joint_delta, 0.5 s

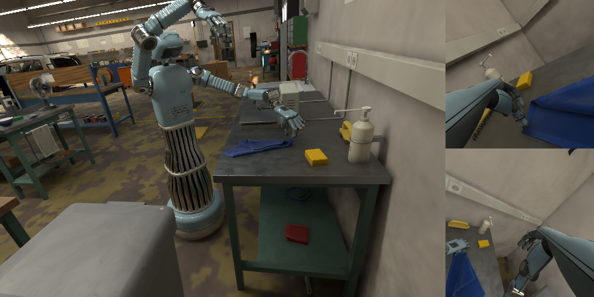R joints 137 32 -70 66 -97 96 -117, 527 95 1409, 0 0 -100, 100 0 0, 108, tips 16 23 126, 25 155 127, 7 155 127, -11 156 122, -28 156 103. L joints 49 48 -25 62 56 -43 1, 735 326 931, 9 -1 -100, -99 13 -9, 33, tips 16 -65 127, 25 -113 128, 6 -114 127, -11 -114 122, -28 -117 106. Torso joints 406. Camera 1452 -526 1417, -77 46 -44, 56 82 -12

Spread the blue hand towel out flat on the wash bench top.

R500500500500500500501500 L493516505504531478478500t500500501i499499500m500499500r500500500l501500500
